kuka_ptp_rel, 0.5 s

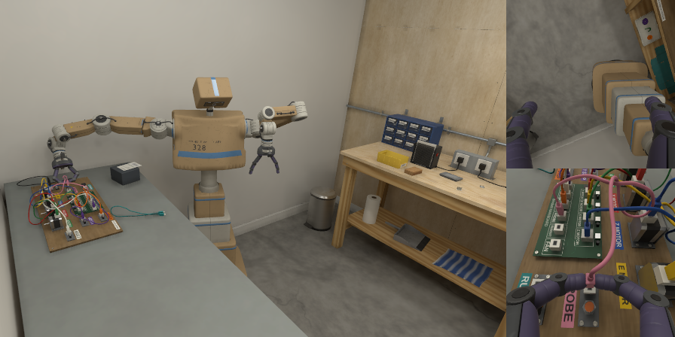R joints 52 101 -83 38 -56 74 112, 208 -726 60, 66 31 -69, 43 -90 0, 4, tips 0 -11 129, 0 10 131. L joints 132 41 -104 125 -83 32 -98, 313 262 145, 0 0 -100, 0 -100 0, 126, tips 0 75 146, 0 -74 147. Torso joints 483. Base. Camera 1847 -171 814, -90 22 -38, 21 98 6

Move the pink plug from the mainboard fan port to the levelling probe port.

R: PTP_REL {A1 5.57, A2 -1.87, A3 -6.81, A4 -1.79, A5 1.24, A6 0.04, A7 -0.18}
R: GRIP(0.0)
R: SET_index({index_x 0.0, index_y -0.8, index_z -1.5})
L: PTP_REL {A1 -0.04, A2 -0.06, A3 0.00, A4 -0.03, A5 0.02, A6 -0.03, A7 0.04}
